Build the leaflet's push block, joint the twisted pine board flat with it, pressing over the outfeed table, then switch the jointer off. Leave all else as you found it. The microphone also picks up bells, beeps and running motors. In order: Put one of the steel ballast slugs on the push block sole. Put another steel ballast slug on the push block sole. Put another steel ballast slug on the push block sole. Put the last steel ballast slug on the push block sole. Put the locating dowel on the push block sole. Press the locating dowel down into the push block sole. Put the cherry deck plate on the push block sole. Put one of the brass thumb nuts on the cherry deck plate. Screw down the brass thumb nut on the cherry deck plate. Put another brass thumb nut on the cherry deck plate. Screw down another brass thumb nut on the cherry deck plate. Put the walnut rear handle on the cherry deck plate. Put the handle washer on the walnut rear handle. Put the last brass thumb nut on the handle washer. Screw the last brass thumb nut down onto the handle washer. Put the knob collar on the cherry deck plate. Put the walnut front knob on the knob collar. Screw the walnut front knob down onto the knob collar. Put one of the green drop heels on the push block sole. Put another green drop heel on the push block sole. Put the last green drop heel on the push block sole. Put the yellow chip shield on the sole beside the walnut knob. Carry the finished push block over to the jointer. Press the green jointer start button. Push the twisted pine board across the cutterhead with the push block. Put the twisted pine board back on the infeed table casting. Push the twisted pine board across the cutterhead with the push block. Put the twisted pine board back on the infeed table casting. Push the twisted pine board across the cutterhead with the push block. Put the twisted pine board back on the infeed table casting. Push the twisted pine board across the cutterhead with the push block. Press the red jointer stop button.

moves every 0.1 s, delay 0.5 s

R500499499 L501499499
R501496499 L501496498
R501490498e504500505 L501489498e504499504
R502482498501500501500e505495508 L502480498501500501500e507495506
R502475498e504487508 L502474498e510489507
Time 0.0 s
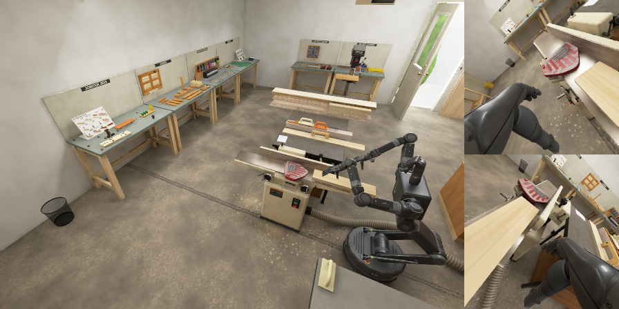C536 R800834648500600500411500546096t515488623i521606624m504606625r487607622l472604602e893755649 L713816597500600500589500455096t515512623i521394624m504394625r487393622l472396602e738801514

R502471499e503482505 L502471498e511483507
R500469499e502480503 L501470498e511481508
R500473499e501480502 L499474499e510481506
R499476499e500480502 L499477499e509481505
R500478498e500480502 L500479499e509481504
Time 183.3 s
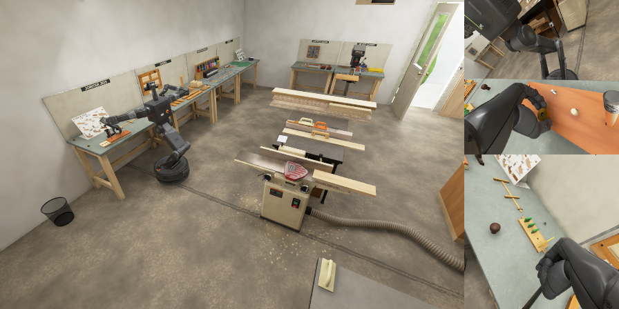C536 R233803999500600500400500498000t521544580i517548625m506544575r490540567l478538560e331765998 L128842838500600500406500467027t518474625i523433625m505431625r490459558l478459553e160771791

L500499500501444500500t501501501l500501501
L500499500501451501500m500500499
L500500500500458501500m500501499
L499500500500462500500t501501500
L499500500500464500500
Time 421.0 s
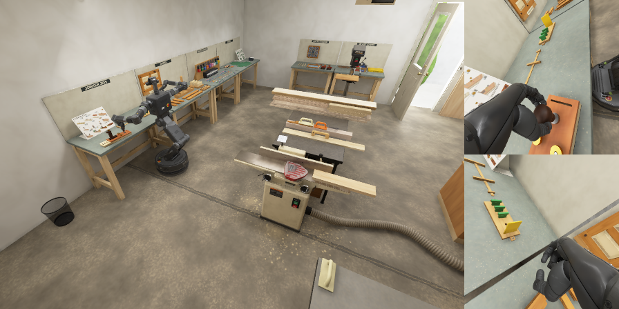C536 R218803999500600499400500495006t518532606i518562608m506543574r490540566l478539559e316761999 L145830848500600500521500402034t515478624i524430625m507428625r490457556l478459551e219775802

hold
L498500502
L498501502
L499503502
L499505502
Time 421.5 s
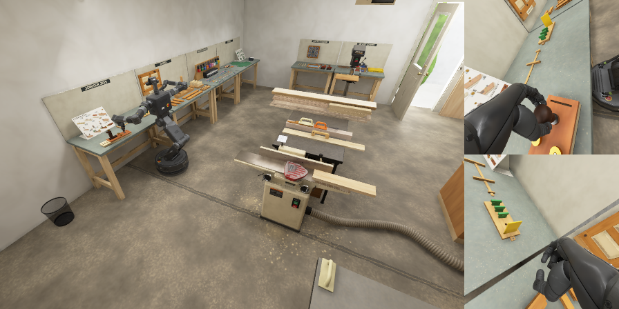C536 R218803999500600499400500495006t518532606i518562608m506543574r490540566l478539559e316761999 L145830849500600500521500402034t515478624i524430625m507429625r490457556l478459551e218775801

L499505502
L499504502
L499503502t503478494m499508498
hold
hold
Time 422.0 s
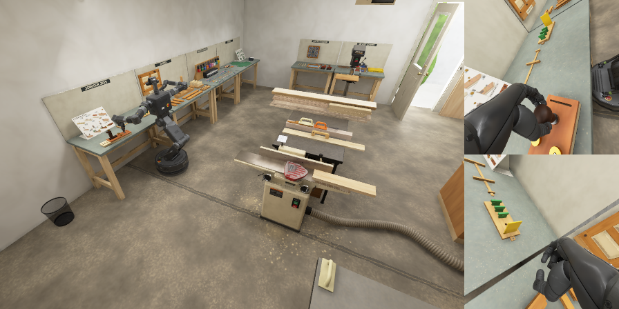C536 R218803999500600499400500495006t518532606i518562608m506543574r490540566l478539559e316761999 L145831849500600500521500402034t515478624i524430625m507429625r490457556l478459551e218775801

L499499502
hold
hold
hold
hold
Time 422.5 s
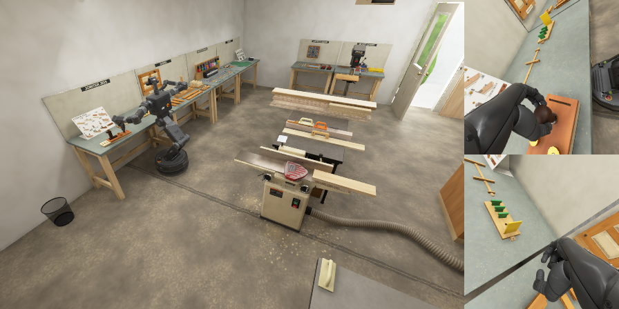C536 R218803999500600499400500495006t518532606i518562608m506543574r490540566l478539559e316761999 L145833849500600500521500402034t515479625i524431625m506430625r490457556l478459551e218775801

hold
L499500502500519500500t502472492i499510498m500509498
L499500501500538500500t502471492
L499500501500548500500i498511497
L499500502500549500500m500510497
L499500502500550499500t501472492
L499500502500550499500
L499500502500550500500
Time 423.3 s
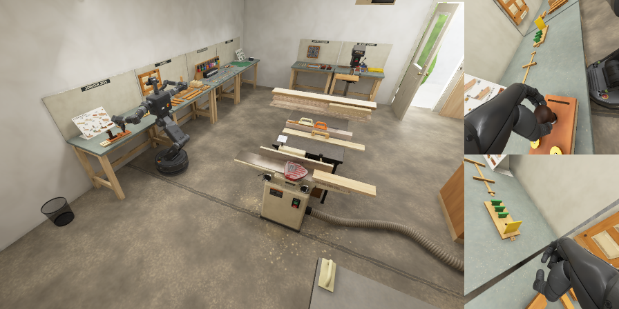C536 R218803999500600499400500495006t518532606i518562608m506543574r490540566l478539559e316761999 L145833849500600500506500400033t516479624i524431625m505430625r490457556l478459551e216775802

L499500503500547500500t499479495i499508498m501507498
L499500503500537500500t499493499i500503500m500502500
L499500503500526499500t499500500i500499500m500499500
L500500502500519500500t499501500m499498500
L500500502500517500500t498501500i499498500m500498500
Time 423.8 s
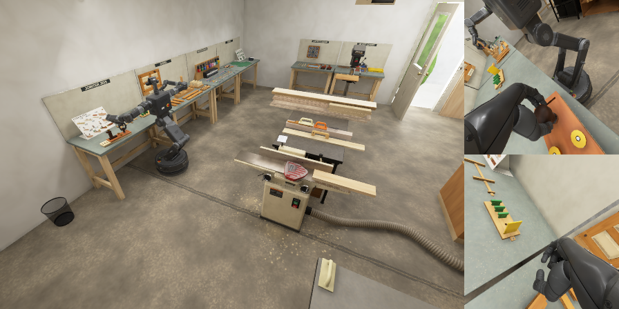C536 R218803999500600499400500495006t518532606i518562608m506543574r490540566l478539559e316761999 L145833848500600500429500429033t517479625i524431625m505430625r490457556l478459551e195772805

L499500502500516500500t498501500i500498500m500497500
L499500501500512499500t499501500i500498500
L499500501499487500500
L500500500499460500500
Re501500500 L500500500500444500500e534506486
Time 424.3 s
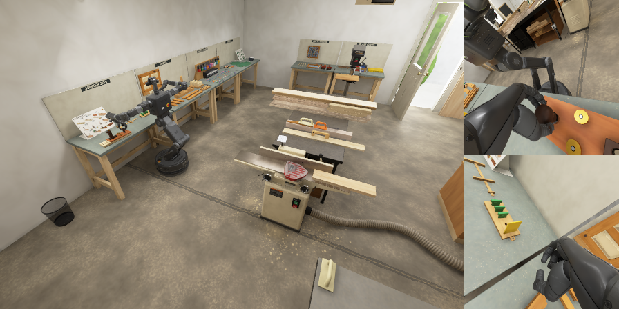C536 R218803999500600499400500495006t518532606i518562608m506543574r490540566l478539559e316761999 L145833849500600500404500474038t519482625i524429625m505429625r490457556l478459551e184771810

L500499500501440500500
L499499501501440500500t500499499
L499499500500440500500e552507488
L499499501500440500500
L499499501500441501500e557506494
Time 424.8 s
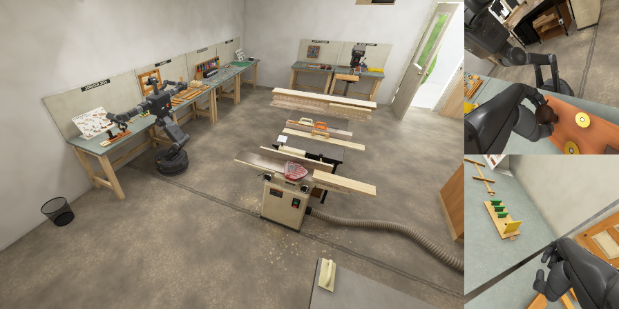C536 R218803999500600499400500495006t518532606i518562608m506543574r490540566l478539559e316761999 L145833849500600499411500453042t517484625i524427625m505426625r490457556l478459551e185771809

L499499501500440501500t499500500r500501502l500501501
L499499500501442501500t499499500i500499500
L499499500501448501500t498499500m501500500r500502506l501502505e539489503
L499499501500455500500t499498500m501499500r500500504l501500504
L499500501500459500500t499498500i500503500m501502500r500501508l501501507e518485503
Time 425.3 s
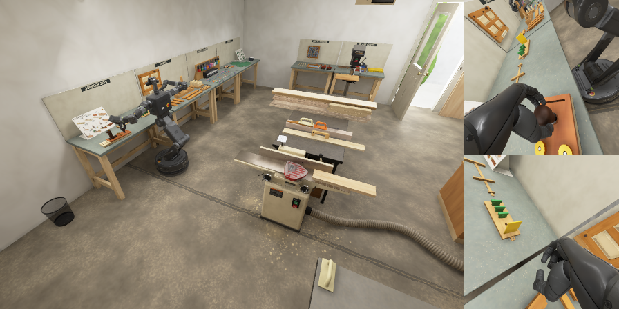C536 R218803999500600499400500495006t518532606i518562608m506543574r490540566l478539559e316761999 L145833849501600500495500400041t517483624i524427625m505426625r490457556l478459551e208774802

L499500501500461500500t499496500i500505500m500505500e516497502
L500500501500461500500t499496500m500505500e514521503
L499499500500465500500t499496500i500499500m500500499e510536503
Re502502499 L499500499500488500500t501493499i499503499m500505498r500500499e505512501
L499500498500517500500t502484497i499508498m500511497r500500497l500500497e497480499
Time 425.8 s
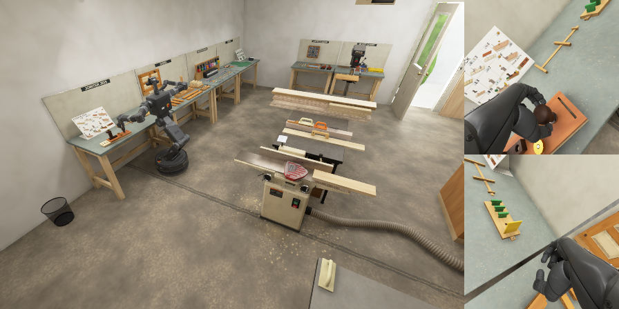C536 R218803999500600499400500495006t518532606i518562608m506543574r490540566l478539559e316761999 L145833849500600500575500434040t516482624i524426625m506426625r490459561l478460555e229770802

L499500499500534500500t503476494i498514497m500515496l501500497
L498500499500539500500r500500497
L498500499500540500500t501476493i498514497m499515495r500500497l501499497
L498500500500541500500
L498500500501547500500t500476493r500500497
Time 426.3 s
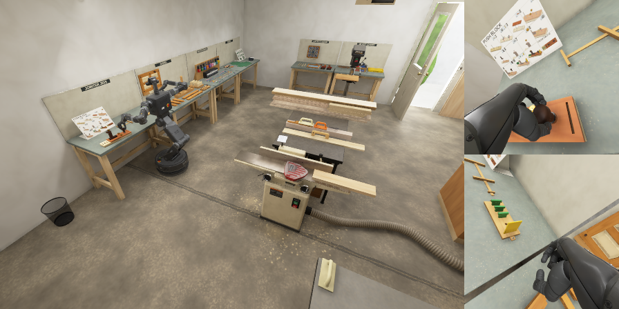C536 R218803999500600499400500495006t518532606i518562608m506543574r490540566l478539559e316762999 L145833850500600500597500476036t515478624i524429625m506426625r490459566l479461560e235776803

L498500500501554500500m500513496r500499497l500500498e461514498
L498500500501559500500
L498500501500561500500t499475493i499512497r500499497l500500498
L498500502500561500500
L498500502500560500500
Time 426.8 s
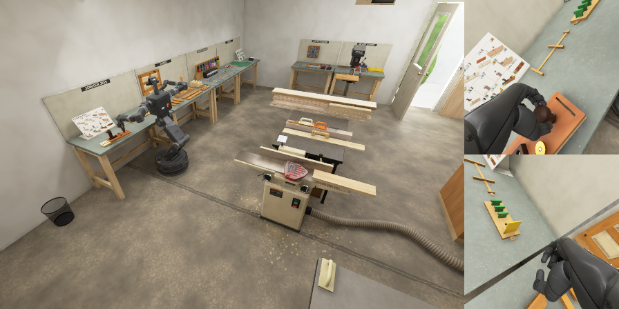C536 R218803999500600499400500495006t518532606i518562608m506543574r490540566l478539559e316762999 L145833849500600500557499418033t517478624i523431625m505429625r490460561l479460555e228770802

L498500502500560500500t498474492r500499499l500499499
L498500503500561499500t498479495i499509498m500509497
L498500503500561499500t499492498i500503499m500504499
L498500504500556499500t500501500i500499500m500499500r500501500l500501501
L499500504500520499500t499501500
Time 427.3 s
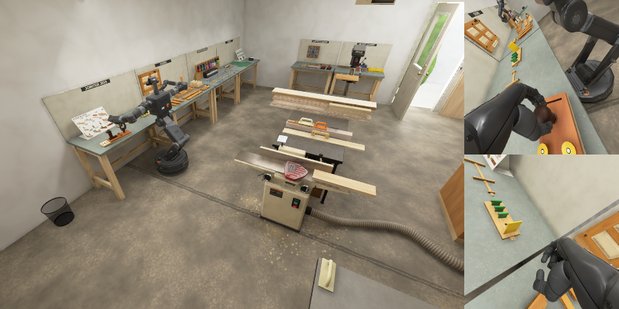C536 R218803999500600499400500495006t518532606i518562608m506543574r490540566l478539559e316762999 L145833848500600500461500408033t517478625i524432625m506429625r490458557l479460552e205773803

L499500504500476500500t498501500i499498500m500498500
Re500499500 L500500501500448500500t499501500i499499500m500497500e531504487
L500500500500440500500i500498500
L500500500501439500500
L500499500501440500500i500499500e552506486
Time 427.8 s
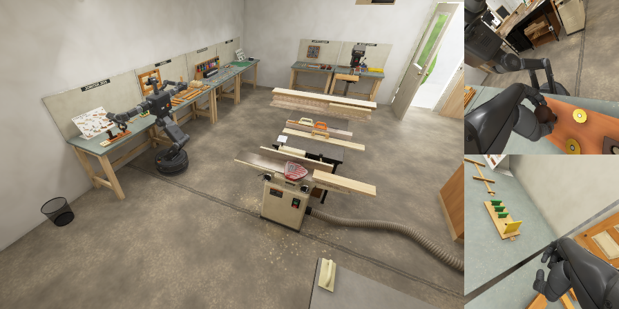C536 R218803999500600499400500495006t518532606i518562608m506543574r490540566l478539559e316761999 L145833849500600500402500480036t519481625i524430625m506429625r490458557l478460552e184770810

L499499501500440500500
L498499501500440500500e557505493
L498499501500440500500t499499500i500499500r500500502l501500501
L499499501500442501500r500500503l501500502
L499499501500448501500t498499500r500501503l501501503
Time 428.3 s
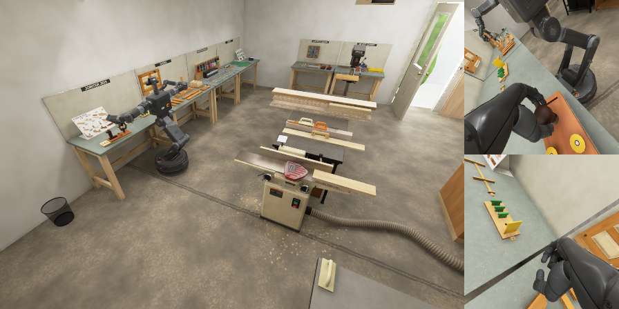C536 R218803999500600499400500495006t518532606i518562608m506543574r490540566l478539559e316761999 L145833849500600500453500412042t517483625i524427626m506426625r490459557l478460552e197772805

L499499501500457501500i500499500r500502503l500501503
L498500501500462501500t499499500i500501500r500501506l500501505e515472503
L499500501500465500500t499494500i500506500m500505500
L500499501501466500500e511493502
L500499501501466500500t500494500i500506500m501500500
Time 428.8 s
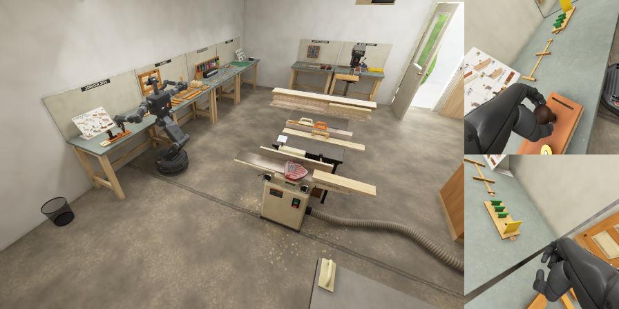C536 R218803999500600499400500495006t518532606i518562608m506543574r490540566l478539559e316761999 L145833849501600500551499414041t517482625i524426626m506426625r490459559l479460554e223772801

L499500499500468500500t501493498i499503499m500504498e507518499
L498500499500480500500t503484496i499507498m500510497r500499498l501499498
Lt503479494i498511497m499514496r500500497
L498499499500498500500t501482495i498510497m500512496l501499497
Lt501480494i498510497m500512496r500500497
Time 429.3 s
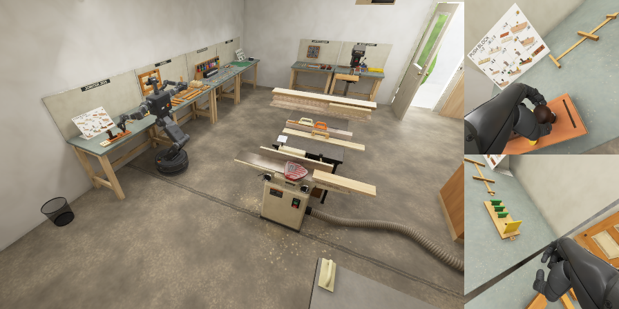C536 R218803999500600499400500495006t518532606i518562608m506543574r490540566l478539559e316761999 L145833849500600500592500461036t514479625i524429626m506427626r490460565l478461559e231762802

Lt501477494i498511497m500513496r500500497l500500498
L499499499t501476493i498512497r500500497l500500498
L499499499499508500500r500500497l500500498
L500500499499519500500l500499498
L500499499500528500500m500514495r500499497l500499498e492465503
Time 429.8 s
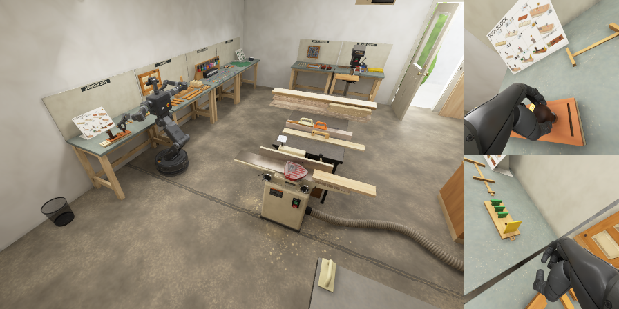C536 R218803999500600499400500495006t518532606i518562608m506543574r490540566l478539559e316761999 L144833849500600501599500485033t516477624i524430625m506427625r490460563l479460556e232767802

L499499499500530500500e486460503
L498499499500531500500
L498499499500531500500t500477494r499499499l500499499
L498499499501531500500
L498499500501531500500
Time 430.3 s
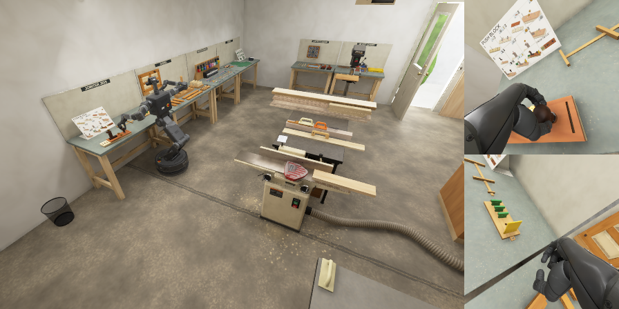C536 R218803999500600499400500495006t518532606i518562608m506543574r490540566l478539559e316761999 L145833849500600500595500469033t517477624i524430625m506427625r490460559l479460553e232764802

L497499500501529501500t499476493r500498499
L497499501500525501500
L497499501500521500500
L497499501500520500500
L497499501501520500500
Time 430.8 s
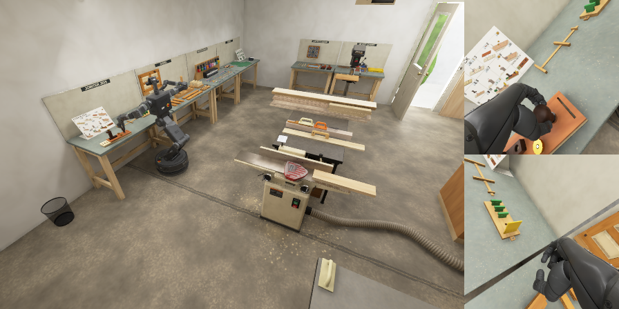C536 R218803999500600499400500495006t518532606i518562608m506543574r490540566l478539559e316761999 L145833849501600500567500425033t517477624i524430625m506427625r490458557l478458552e226758802

L497499501501522501500
L497499501500534501500
L497499502500549500500
L497499502501558500500
L497499503501560500500
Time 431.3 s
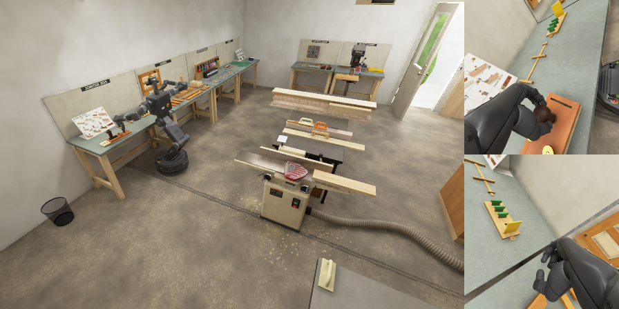C536 R218803999500600499400500495006t518532606i518562608m506543574r490540566l478539559e316761999 L145833849501600500532500405033t517477624i524431625m506428625r490457556l478458551e220764801

L498499503501561500500t497475492i499510497m500512496
L498499504500561500500t497480495i499508498m500509497
L498499504501561499500t499492498i500503499m500503499
L499499504501556499500t501500500i500499500m500499500
L499499505501519499500t500501500i499498500
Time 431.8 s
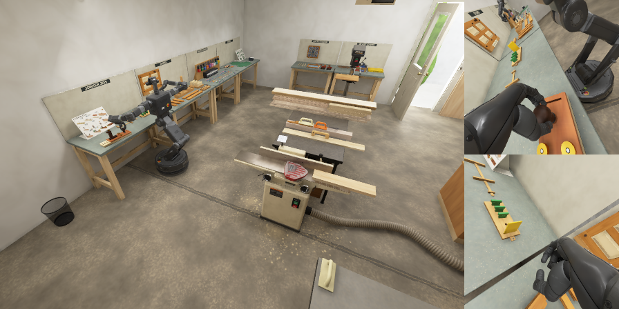C536 R218803999500600499400500495006t518532606i518562608m506543574r490540566l478539559e316761999 L145833848500600500461500408033t517478624i524431625m506428625r490457556l478458551e204767803

L500499505500478500500t498501500i499498500m500498500
L500499502500462500500t498501500i499498500m500497500
L500499500501470500500m500499500e518500492
L499499500501477500500t500499500i500499500
L499500501501480500500t500498500
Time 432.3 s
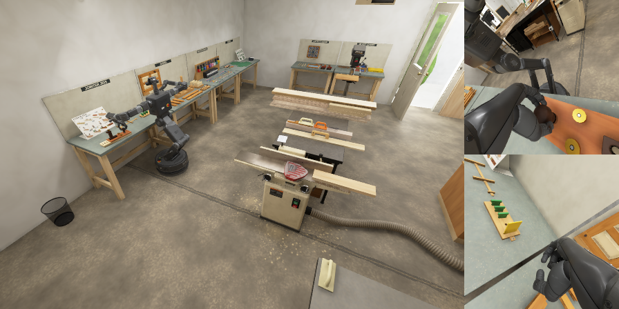C536 R218803999500600499400500495006t518532606i518562608m506543574r490540566l478539559e316761999 L145833848500600500402500480036t520480624i524430625m506428625r490457556l478458551e183770810

L499499502500481500500
L499500501500479500500t500498499
L499500501500466500500t500497499e526500492
L500500500500452500500t501497499
L500499501501443500500
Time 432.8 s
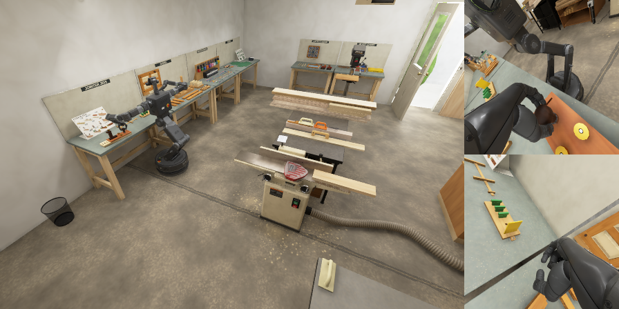C536 R218803999500600499400500495006t518532606i518562608m506543574r490540566l478539559e316762999 L145833849500600500424500436041t517483625i523427625m506426625r490457556l478458551e190769807

L500499501501440500500
L499499501500440500500t501498500
L498499501500442501500e545484501
L498499501500450501500
L499499501500461501500t500501500
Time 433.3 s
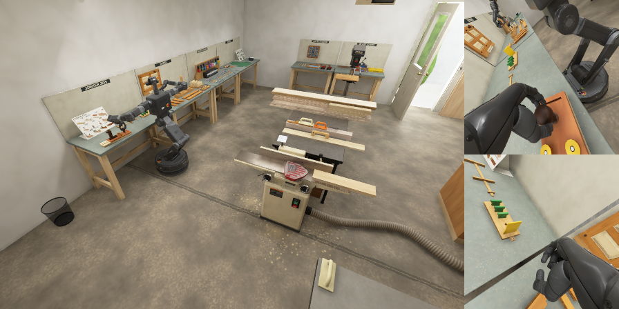C536 R218803999500600499400500495006t518532606i518562608m506543574r490540566l478539559e316761999 L144833849500600500472500404040t517482624i523427625m506426625r490457556l478458551e201768803

L499499501500467500500
L499499500500469500500t497498500i500503500m500503500r500503510l501503508e506472505
L499500501500470500500t497496500i500504500m500504500e504482504
L500500501500472500500i500504500m500501500e509504500
L500500501500472500500t500499500i500501500e513526497
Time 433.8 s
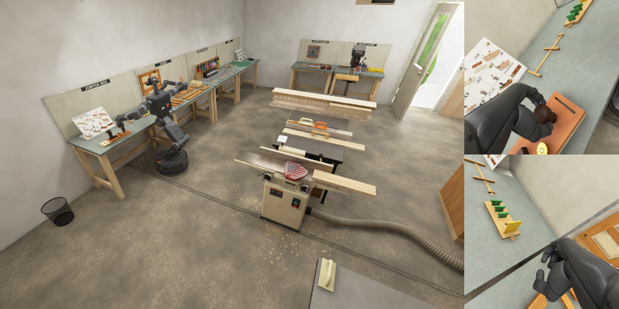C536 R218803999500600499400500495006t518532606i518562608m506543574r490540566l478539559e316761999 L145833849500600500557500418039t518481624i523427625m506426625r490457556l478458551e224761802

L499500499500473500500t502489498i499504499m500506498r500500499l500499499e513534496
L498500498500489500500t503481496i499508498m499512497r500500497l501500498
L499500498500510500500t502476494i499512497m499514496l501500497
L499500498500524500500r500500497l501500497
L498500499500528500500t499477494i498513497m500515496r500500497
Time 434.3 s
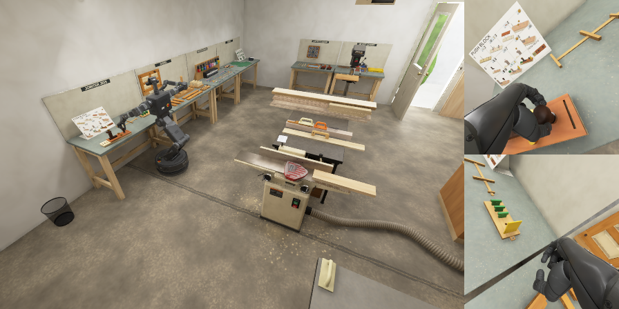C536 R218803999500600499400500495006t518532606i518562608m506543574r490540566l478539559e316761999 L145833850500600500593500463036t514479624i524430625m507426625r490460565l479461559e227752804

L498500498500529500500l500500498
L497500498500530500500t499477493r500500497l500500498
L497500499500531501500l500499498
L497500499500532501500
L497501499500539500500t498476493i499511497r500499498l500499498
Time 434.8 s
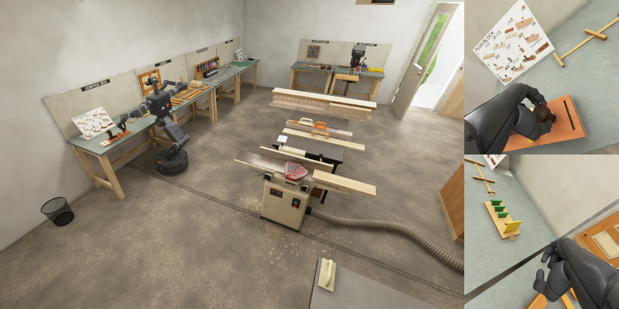C536 R218803999500600499400500495006t518532606i518562608m506543574r490540566l478539559e316761999 L145833849500600500591500459032t517476624i524431625m506427625r490460562l479461556e229756803

L497500500500550500500
L497500500501558500500
L496500501501560500500t497476492r500499499l500499499
L496500502501561500500
L497500502501561500500
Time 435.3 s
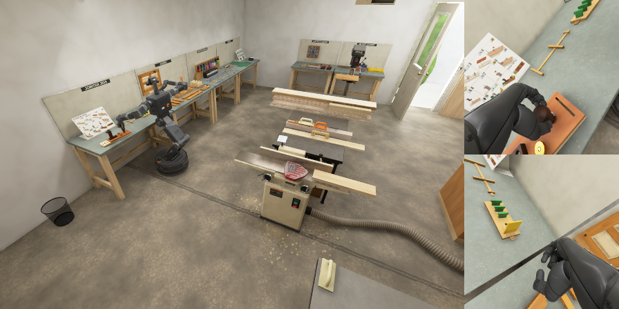C536 R218803999500600499400500495006t518532606i518562608m506543574r490540566l478539559e316761999 L145833849500600500558500419032t517477624i524432625m506428626r490460559l479460553e225759802

L497500503501562500500i498509498m500512496r499499499
L497500504501561500500t497477494i498508498m500511496
L497500504501560500500t498489498i499503499m500505499
L498500505501560500500t500499500i501500500m500499500r501501501
L498500506501528499500t500501500i500499500
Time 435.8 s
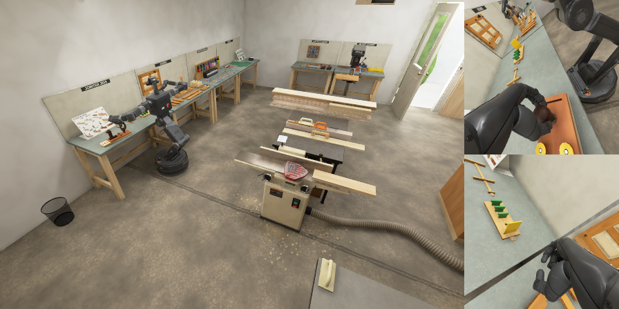C536 R218803999500600499400500495006t518532606i518562608m506543574r490540566l478539559e316762999 L145833848500600500465500406032t517478624i524433625m506429625r490459557l478459551e205767803

L499500506501484499500t498501500i500498500m500498500
L499500503501452500500t498500500i499498500m500497500
L500500501500442500500t499500499e536496485
L500499501500441500500
L499499502501440500500
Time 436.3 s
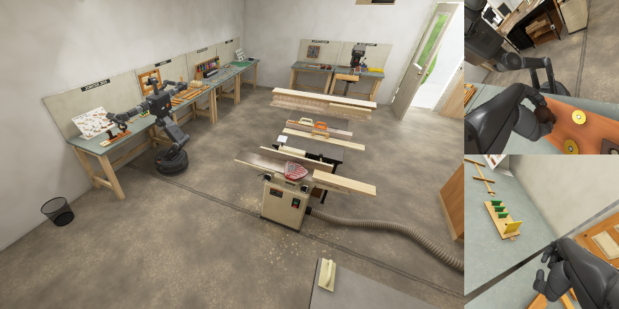C536 R218803999500600499400500495006t518532606i518562608m506543574r490540566l478539559e316761999 L145833848500600499402500479035t519480624i525432625m506428625r490459557l478459551e184770809

L499499501501440501500e553495489
L499499501501439501500
L498499501501440501500
L498499501501441501500
L498499501500449501500t499499501i500498500r500500502l500501501
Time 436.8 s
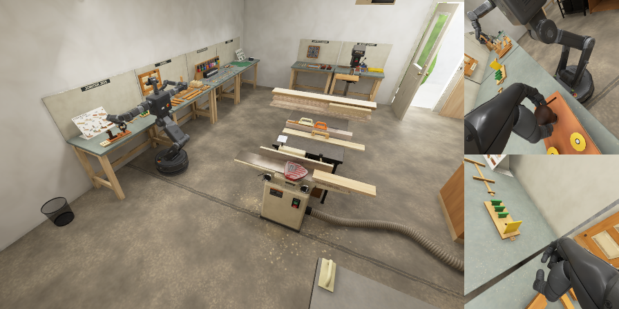C536 R218803999500600499400500495006t518532606i518562608m506543574r490540566l478539559e316761999 L145833849501600499449499414041t516483624i524429625m506425625r491459557l478459551e195768805

L498499501500459501500i500498500
L498499501500466500500l500500501e511475505
L499499501500469500500t499499500i500501500m500502500r499501508l501501508
L500500501501471500500t499495500i500505500m500505500e501476506
L500500501501473500500m500505500e505491502
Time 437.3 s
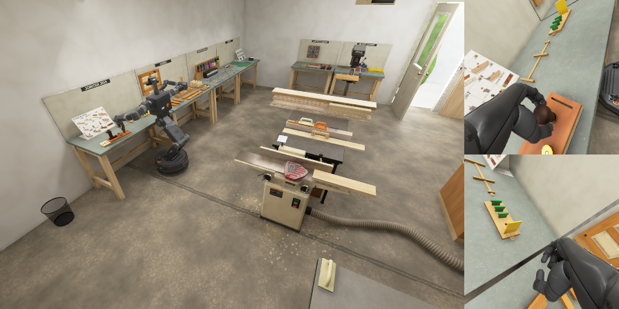C536 R218803999500600499400500495006t518532606i518562608m506543574r490540566l478539559e316761999 L145833849501600500539500408040t517482624i524429625m506425625r491459557l478459551e220763802

L499500501500474500500t500495500i499500500m500501500
L499500500500473500500t501493498i499503499m500505498r500500499l500500499
L499500499500476500500t502483496i499507498m499510497r500500497l500500497
L498499499500485500500t503475493i499513497m499515495
Lr500500497l501500497
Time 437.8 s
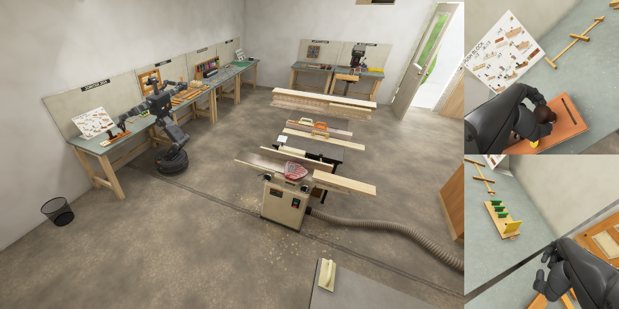C536 R218803999500600499400500495006t518532606i518562608m506543574r490540566l478539559e316761999 L145833849500600500587500452037t515480625i524429625m506427626r490460566l479461559e225750804

Li498513497m500515495r500500497
Lt501476493l501499498
L499500499500501500500r500500497l500500498
L499500499500508500500l500500498
L500500499500517500500t501475493r500499497l500500498e497483504
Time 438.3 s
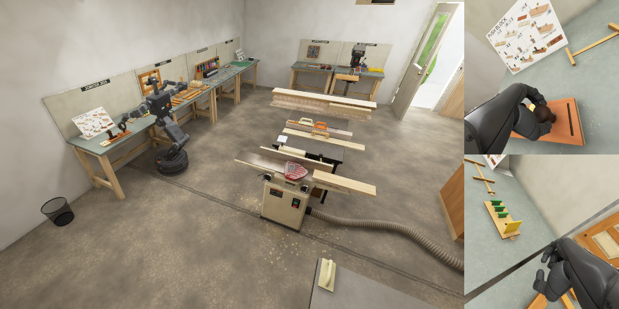C536 R218803999500600499400500495006t518532606i518562608m506543574r490540566l478539559e316761999 L145833849500600500599500485033t516477624i524430625m506427626r490460564l479461557e228756803

L500500499500523500500
L499500500500525500500r500499498l500499498e490476505
L499500499500525500500e493490502
L498500499500526500500r500499498
L498500499500528500500
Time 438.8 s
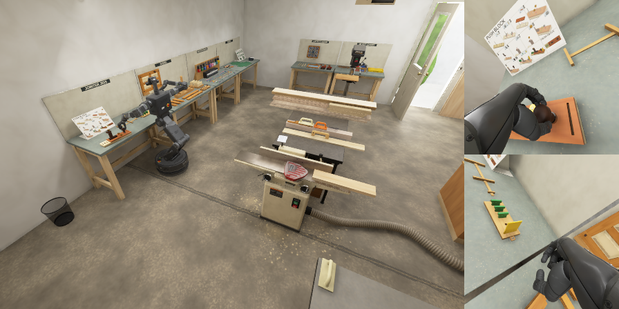C536 R218803999500600499400500495006t518532606i518562608m506543574r490540566l478539559e316761999 L145833849500600500598500478033t516477624i524431625m507427625r490460560l479460554e228755803

L498500500500529501500l500499499
L498500500500530501500t500475493r499498499
L498500500500538500500
L498500501500550499500
L498500501500558500500
